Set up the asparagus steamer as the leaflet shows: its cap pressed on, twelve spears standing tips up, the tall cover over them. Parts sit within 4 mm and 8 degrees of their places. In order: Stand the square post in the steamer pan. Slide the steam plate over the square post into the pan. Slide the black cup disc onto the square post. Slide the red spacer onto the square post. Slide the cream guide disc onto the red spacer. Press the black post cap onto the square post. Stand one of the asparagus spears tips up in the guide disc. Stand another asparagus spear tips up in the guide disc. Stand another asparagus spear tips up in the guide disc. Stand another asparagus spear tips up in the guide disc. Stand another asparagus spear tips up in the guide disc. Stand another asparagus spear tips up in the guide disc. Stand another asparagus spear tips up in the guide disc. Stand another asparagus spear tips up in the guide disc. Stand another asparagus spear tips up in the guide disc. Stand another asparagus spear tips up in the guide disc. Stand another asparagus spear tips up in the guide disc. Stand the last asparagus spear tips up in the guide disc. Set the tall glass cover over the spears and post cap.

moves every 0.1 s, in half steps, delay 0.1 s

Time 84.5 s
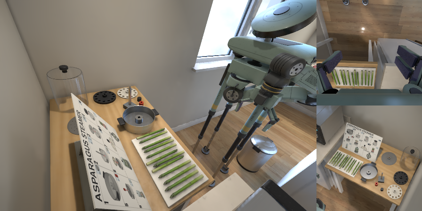C536 R612590365500600500555500416120e694562386

hold
Re498512490
Re493532472
Re487544461
Re489534471
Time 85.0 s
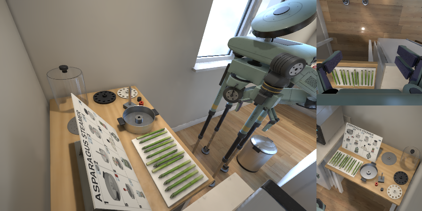C536 R613590365500600500555500416120e694565383

hold
hold
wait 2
B501499499
B508494497
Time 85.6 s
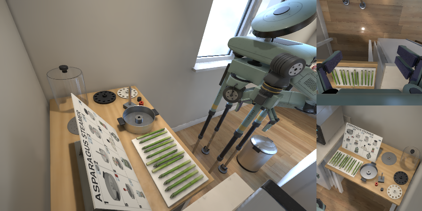C536 R612590365500600500555500416120e692569379

B519485493
B531475488
B540467484
B545464482
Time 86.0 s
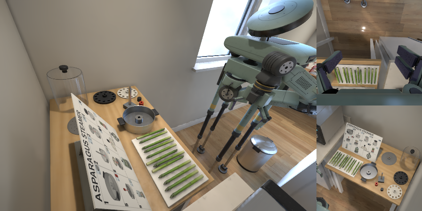C536 R602590367499600500553500415120e682569380

B545464483
B541468484
B534472486
B523481490
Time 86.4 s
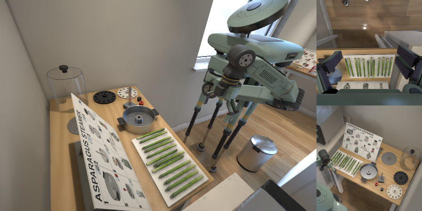C536 R572590374500600500549500413120e653569383

B512490495
hold
hold
hold
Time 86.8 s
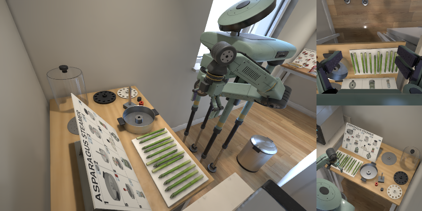C536 R562590377500600500547500412120e643569384

hold
hold
hold
R480500506500500500460e493476506
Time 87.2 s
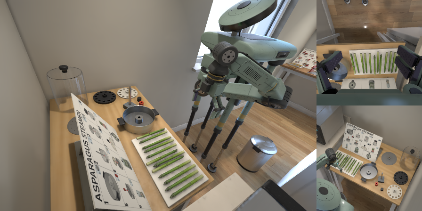C536 R563590377500600500547500412120e643569384

R457502513500500500460e481452509
R427514524500500500460
R408526533500498500460e426482459
R390530542500492500460e403492447
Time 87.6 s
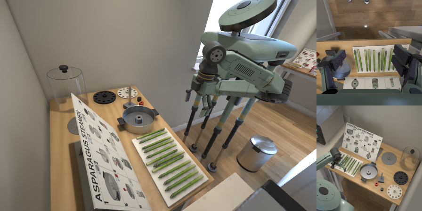C536 R551592381500600500547500412103e638562384

R383530549499488502460e388498446
R382526556499484502460e383492457
R383524558499482502460
R382518565501480503464e371488478
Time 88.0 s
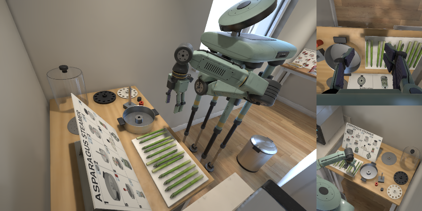C536 R527598391501600500555499417067e616560373

R385512568501480503500e367502483
R386506575501480503500e358514488
R389502579499480502500
R392494582499480502500e366500520
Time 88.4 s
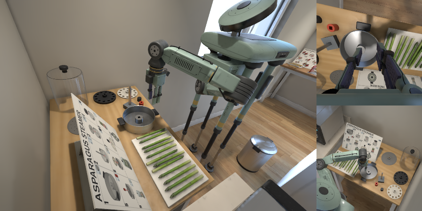C536 R503601406501600500566500425035e587559370

R398486583499480502500e371498531
R403480587501482503500e376500540
R409474588501484503500e383502548
R429474577501488503500e408500548
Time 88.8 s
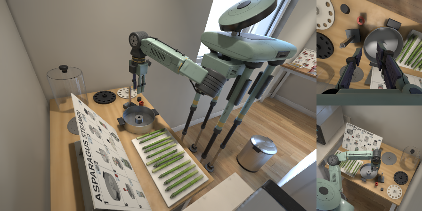C536 R482597423501600500576499435035e559558376

R448482560499492502500
R470498537
R485512517501498503500
R496514505
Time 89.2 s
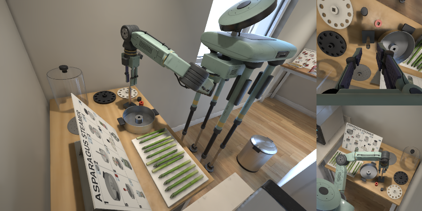C536 R472595434501600500579499439035e544557385

R499506502
hold
hold
R501518498
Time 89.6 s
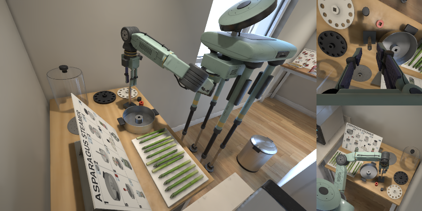C536 R472596435500600500579500439035e544558385

R499538497
R499550497
R498552499e500516491
R500546500
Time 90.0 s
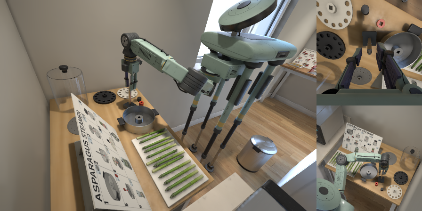C536 R472604434500600500579500439035e544562383

R500538500500500500473
R500522500
R500510500
hold
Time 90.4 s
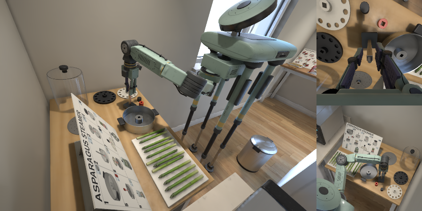C536 R472611434500600500579500439027e544564381

hold
hold
hold
hold
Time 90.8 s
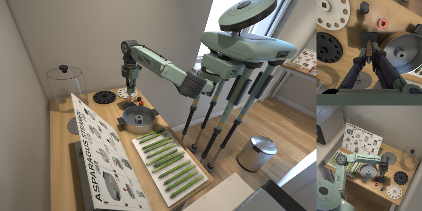C536 R472611434500600500579500439011e544565381

R500500500498500499497
R500500500498500499497
R500500500500500500497
R498500499500500500505
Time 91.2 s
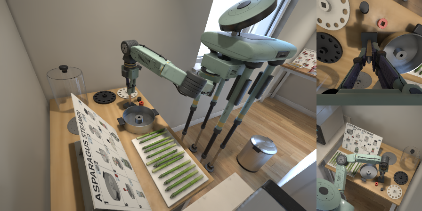C536 R472611434500600499579499439011e544564382

R500488500
R500468500
R503446495500502500500
R506432487500504500500
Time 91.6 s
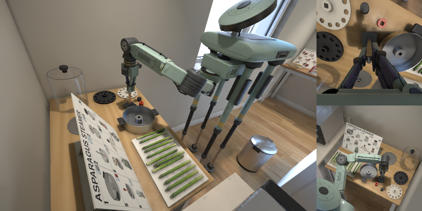C536 R472607434500600500579499439011e544563382

R518432466500510500500e528474497
R532440440500522500500e546484482
R546458415500532500500e561502464
R553480403500538500500e567520454
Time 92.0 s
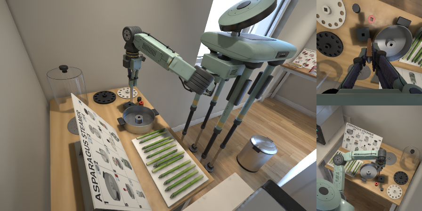C536 R477593425500600500571500430011e549559381

R555504404498536499500e567530454
R551522413499532497500e563538459
R541534435499522497500
R523540464498512499500e535520481
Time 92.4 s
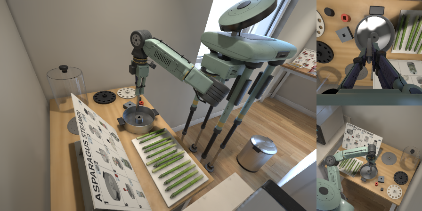C536 R488595406500600500553500415011e563565372

R509534484e524504491
Re510496498
hold
hold
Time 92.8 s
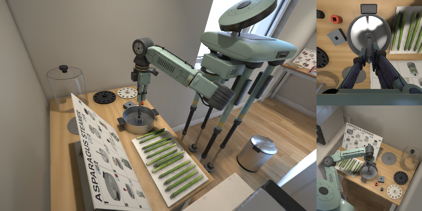C536 R490600403500600499550499413011e569567369

hold
R500510500503500499500
R500518500
R500528500
R500534500
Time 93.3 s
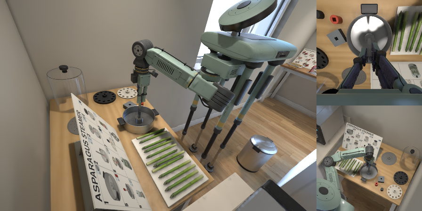C536 R490603403500600500550500413011e569569369

R500538500
R500536500
R500524500
hold
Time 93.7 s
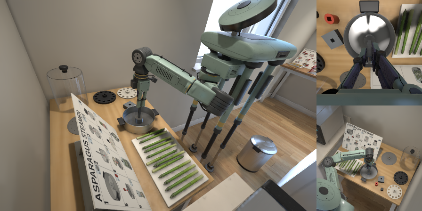C536 R490610403500600500550500413011e569573367

hold
R500502500500500500510
R500502500500500500508
hold
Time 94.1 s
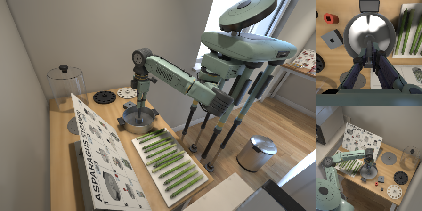C536 R490611403500600500550500413013e569573367

hold
R501488498500500500510
R501466498e501478507
R500440500500500500528e499464513
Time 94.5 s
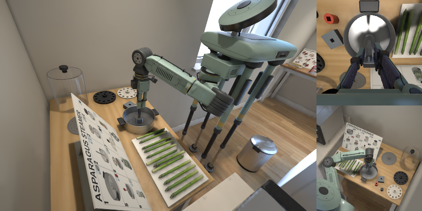C536 R490609403500600500550500413022e569573367

R499418502e492458518
R485420500e481460522
R464438497499500502500
R435462492497500505500
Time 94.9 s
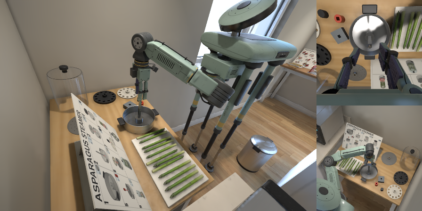C536 R488594402500600500550500413050e567565370

R407490488494500508500
R389516484493500510500e429502529
R380532484491500514500e427508530
R380542482491500516500e429518529
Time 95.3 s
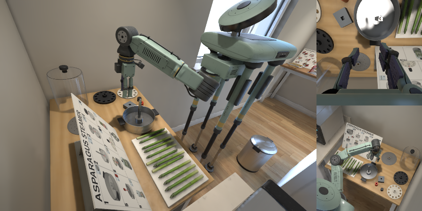C536 R468592400495600497550500413050e554563376

R380552482491500516500e431526530
R382560483491500516500e435530532
R384564484492500516500e437534532
R391570483492500516500e439540531
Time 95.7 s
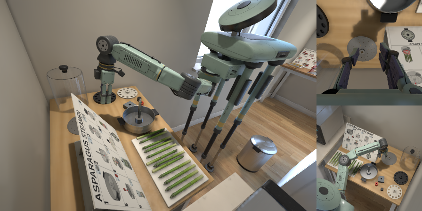C536 R444603396485599491550500413050e539568383

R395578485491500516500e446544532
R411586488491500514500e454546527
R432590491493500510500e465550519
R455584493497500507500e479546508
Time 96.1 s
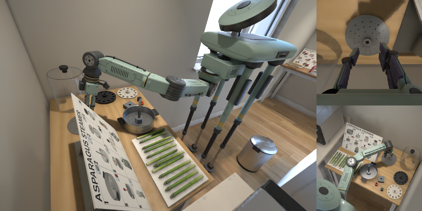C536 R424619393477596487550500413050e527576391

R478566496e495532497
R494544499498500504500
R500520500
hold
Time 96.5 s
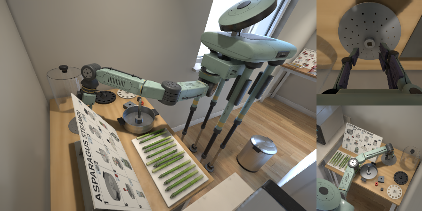C536 R419631393475596486550500413050e524583392

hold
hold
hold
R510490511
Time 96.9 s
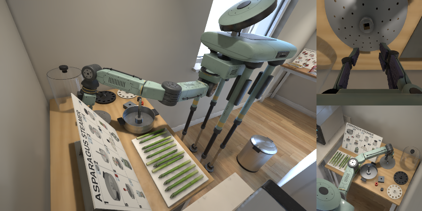C536 R419631392475596485550500413050e524584391

R524482524
R541480534
R551488537
R538508526
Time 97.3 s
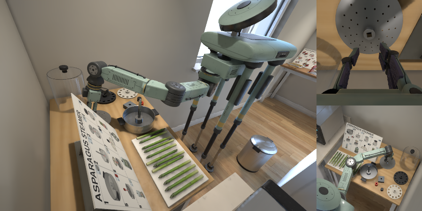C536 R426628398474595485550500413050e528582388

R519524511e512502488
R507524503
hold
hold
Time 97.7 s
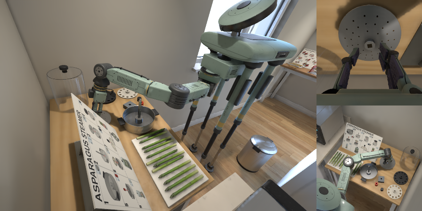C536 R430632400474596485550500413050e532582384

hold
R500514500
R502526501500502500500
R503530499
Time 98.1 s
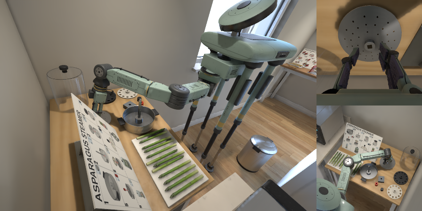C536 R430633400475596485550500413049e532582384

R503524499500502500470
R502514501
R500508500
R500502500
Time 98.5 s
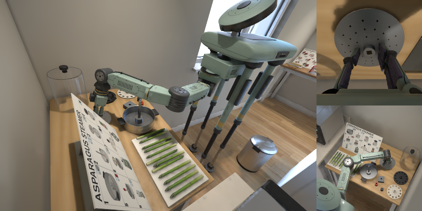C536 R430637400474596486549500413041e532585383

hold
hold
hold
hold
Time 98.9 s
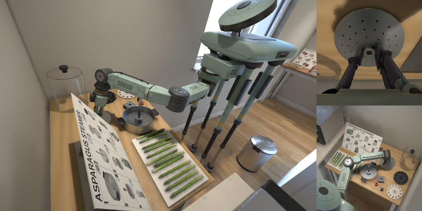C536 R430638400474596486549500413029e532585383

R500476500
R504446502
R513408506500502500500e508450506
R529386509500504500500e519438502
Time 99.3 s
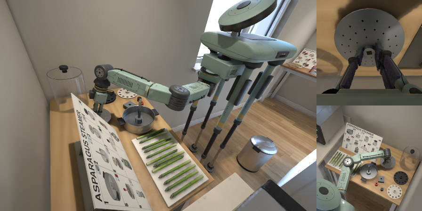C536 R431631401475596486548500413028e532584383

R551378513500508500500e537436491
R573384514500510500500e551446480
R592396511501510498500e565450473
R606408509501510498500e578456470
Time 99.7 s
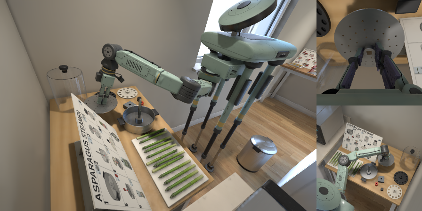C536 R443606403473595487543500410028e540571381

R616420507501510498500e588462468
R622434503501510498500e592474467
R629446498501510498500e599484466
R630462494501508498500e604496466
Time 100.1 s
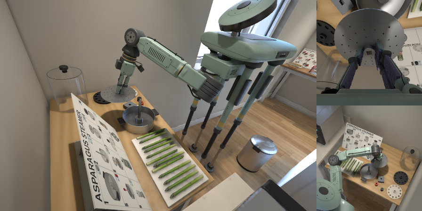C536 R467590404472595489536500407028e558563375

R613490493501506498500e590510471
R589516493e575522475
R557536495e550526481
R525542498e526522488
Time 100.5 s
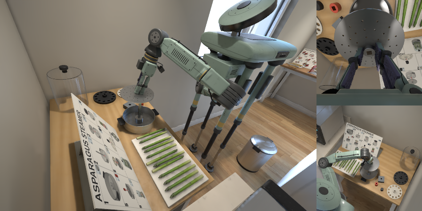C536 R489590403472595490533500406028e577565368

R509530500e508516493
Re502508496
hold
hold
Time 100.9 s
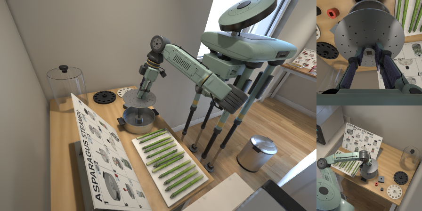C536 R491595403472596490533500406028e581568367

R500510500500502500500
R500522500
R500530500
R500528500
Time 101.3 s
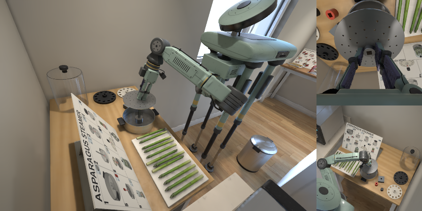C536 R491598403472596490532500405028e581570366

R500516500
hold
hold
hold
hold
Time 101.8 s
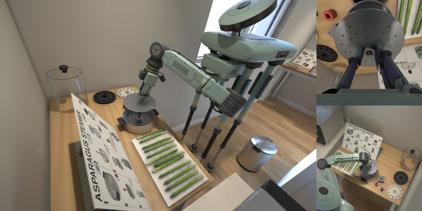C536 R491601403472596490532500405028e581572365

R500522500
R501548498e510520493
R501572498e511532490
R502580501e509538489
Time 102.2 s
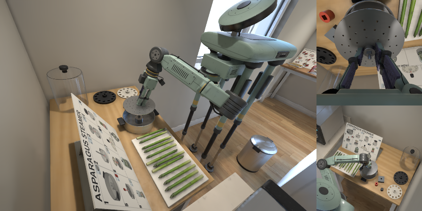C536 R491608403472596490532500405028e582574365

R500582500e507540490
R500576500e506536492
R500560500e505528494
R500538500
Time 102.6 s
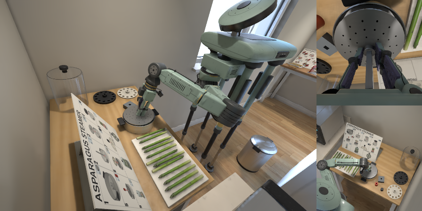C536 R491624403472596490532500405028e583582362

R500520500
hold
hold
R500504500500500500510
R500504500500500500508
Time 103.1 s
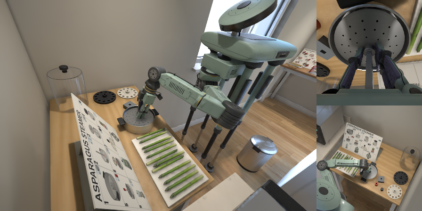C536 R491628403472596490532500405028e584584362

hold
hold
R500490500500500500509
R500468500
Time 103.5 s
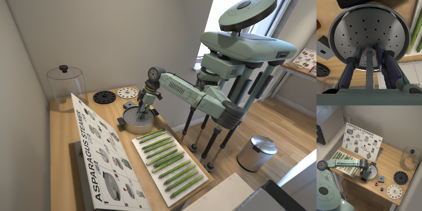C536 R491628403472596490532500405036e584584362

R500436500
R500410500e496456509
R500396500500500500504e494446513
R500386500e492442516
